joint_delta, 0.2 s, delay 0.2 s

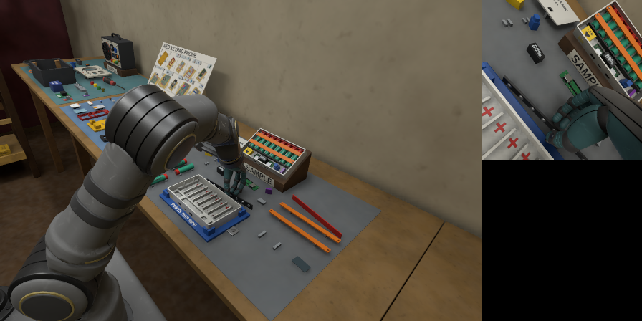R joints -144 -30 -120 107 -46 42 39, 487 108 18, -26 -3 -96, 96 11 -26, 14, tips 13 26 105, 18 53 105, 3 53 105. Torso joints 469. Base. Camera 52 -359 508, 60 61 -52, 73 -68 6

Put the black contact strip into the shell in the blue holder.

R499500499501499499502488t500507500i500495500m500495500 B500500500
